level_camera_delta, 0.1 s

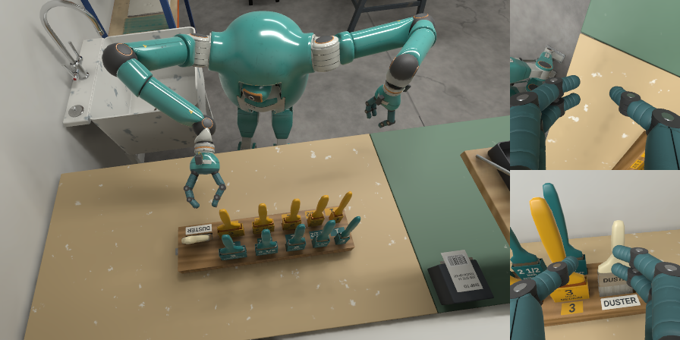R -186 790 320, 2 32 -95, -100 -2 -3, 38, tips 0 -28 145, 12 28 147, -12 27 147. L 393 832 643, 0 100 1, 45 1 -89, 33, tips 0 26 145, 12 -25 147, -12 -25 147. Base. Camera 1010, -4 88 47, 100 5 0

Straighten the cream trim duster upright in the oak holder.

R463523467502493499501t500500500i500500500m500501500 L500500500500500500499t500500500i500500500m500500500 B500500500
